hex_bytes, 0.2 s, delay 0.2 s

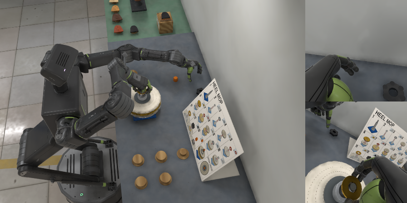R -82 1192 961, 3 100 2, 99 -3 -12, 44, tips 15 16 124, 24 76 125, 6 74 125, -10 43 56, -22 42 51. L 223 1299 1153, 23 95 -20, -67 0 -74, 70, tips 15 -4 124, 24 -89 125, 6 -89 125, -10 -40 66, -21 -39 60. Base. Camera 2182, -2 80 60, 100 2 0

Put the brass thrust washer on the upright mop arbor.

7FD802878800800800B2A800800800800800800800800800800800800800800800800800800800800800450800800800800800800800800800800800800800800800800800800
